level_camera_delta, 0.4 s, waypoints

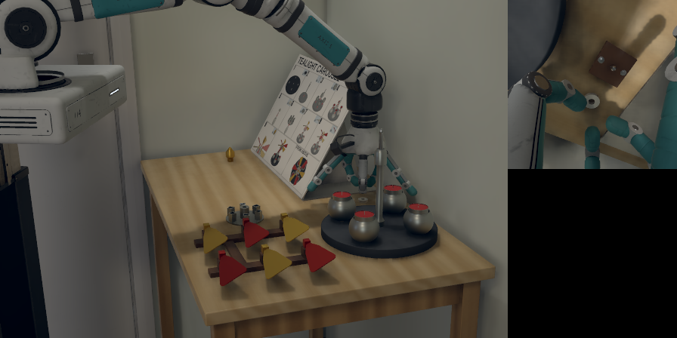R 230 548 1506, 0 100 0, 16 0 99, 32, tips 0 -24 132, 113 -36 129, 14 20 132, -14 19 133, -108 -35 134. Base. Camera 1357, -1 31 95, 100 3 0

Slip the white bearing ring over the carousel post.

R501504499500500500501t500500500i501500499m500500500r500500499l495499495
